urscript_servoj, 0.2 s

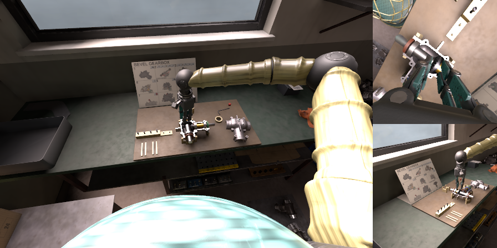R joints 98 30 72 104 95 75 -44, 703 -16 138, -2 1 -100, 89 46 -1, 23. Torso joints 711. Base. Head -2 49. Camera 128 -3 736, 66 -2 -75, -3 -100 0
servoj([1.7132, 0.5205, 1.2557, 1.8218, 1.6505, 1.3042, -0.7758])
rq_move(203)
set_torso([0.711])
set_base([0.000, 0.000, 0.0000])
set_head([-0.0311, 0.8513])

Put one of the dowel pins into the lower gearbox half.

servoj([1.6769, 0.4301, 1.2711, 1.7737, 1.6262, 1.3000, -0.8857])
rq_move(215)
set_torso([0.710])
set_base([0.000, 0.000, 0.0001])
